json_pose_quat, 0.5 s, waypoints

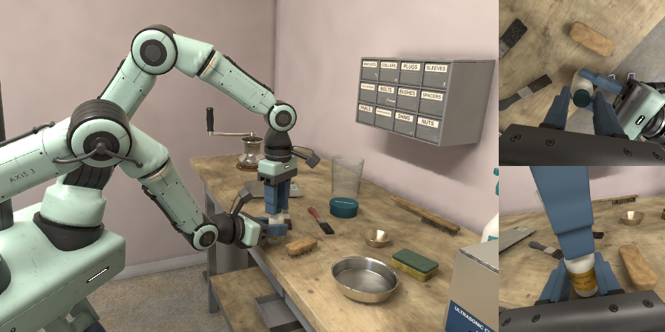R 344 372 44, 46 86 -24, 88 -47 0, 37. L 344 372 98, 0 0 -100, -28 -96 0, 36. Camera 642 -425 467, -40 86 -30, 91 42 0
{"right": {"position": [0.344, 0.372, 0.044], "rotation": [0.317, -0.675, -0.405, -0.530], "gripper": 0.037}, "left": {"position": [0.344, 0.372, 0.098], "rotation": [0.000, 0.990, -0.142, -0.002], "gripper": 0.036}}

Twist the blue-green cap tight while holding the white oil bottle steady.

{"right": {"rotation": [0.317, -0.676, -0.405, -0.529], "gripper": 0.032}, "left": {"rotation": [0.001, 0.990, -0.141, -0.001], "gripper": 0.016}}
